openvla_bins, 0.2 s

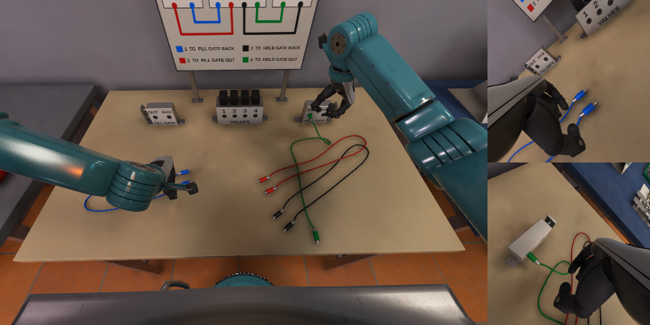R 229 -141 587, -42 52 74, 91 22 36, 10, tips 17 29 106, 18 65 107, 6 44 74. L -193 60 549, 0 56 83, 25 80 -54, 17, tips 16 -23 106, 17 -68 107, 6 -43 74. Base. Head -1 56. Camera 520, 0 -56 -83

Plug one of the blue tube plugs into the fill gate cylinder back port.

128 128 128 128 128 128 28 128 128 128 128 128 128 128 128 128 129 130 131 128 128 128 51 128 128 128 128 128 128 128 128 128 128 128 128 128 128
